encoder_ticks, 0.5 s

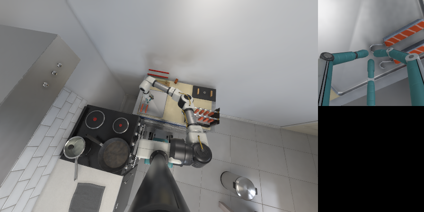R joints 69 -4 -84 64 -112 88 131, 484 193 62, -1 -1 -100, -44 90 0, 13, tips 0 -13 199, 11 7 199, -11 6 199. Torso joints 490. Camera 33 6 1129, 36 5 -93, 14 -99 0
2831,2008,1093,2778,770,3045,3542,13,0,-13,199,11,7,199,-11,6,199,490

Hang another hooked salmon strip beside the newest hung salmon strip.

2807,2007,1079,2764,751,3014,3542,13,0,-13,199,11,6,199,-11,6,199,490
